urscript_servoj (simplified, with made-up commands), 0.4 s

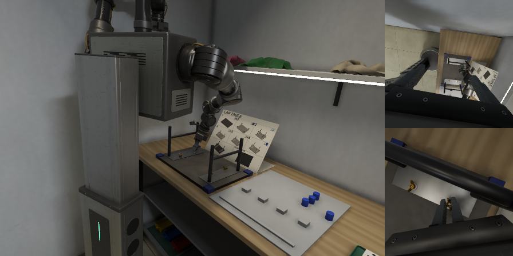R joints 72 -3 -112 51 -49 13 -136, 549 30 54, -9 32 -94, 97 26 0, 12. L joints 159 21 -134 97 -78 60 30, 450 260 644, 0 0 -100, 90 -44 0, 110. Torso joints 877. Base. Camera -601 -594 573, 83 47 -29, 51 -86 6
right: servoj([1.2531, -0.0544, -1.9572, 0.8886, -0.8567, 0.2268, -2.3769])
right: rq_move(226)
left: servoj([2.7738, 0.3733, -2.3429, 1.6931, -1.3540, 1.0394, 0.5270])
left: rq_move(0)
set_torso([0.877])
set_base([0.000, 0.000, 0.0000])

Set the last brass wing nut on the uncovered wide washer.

right: servoj([1.2505, -0.0532, -1.9586, 0.8879, -0.8535, 0.2254, -2.3785])
right: rq_move(255)
left: servoj([2.7738, 0.3730, -2.3421, 1.6935, -1.3541, 1.0396, 0.5280])
set_base([0.000, 0.000, -0.0002])
